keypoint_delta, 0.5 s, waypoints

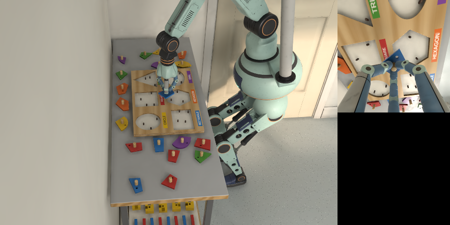R 4 1125 1393, 0 100 1, 82 1 -57, 9, tips 0 -12 146, 11 6 146, -11 6 146. Base. Camera 1952, 1 67 74, 100 -1 0

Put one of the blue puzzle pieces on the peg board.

R571501376504501480496501516t500505497i494497497m507496496 B500500500
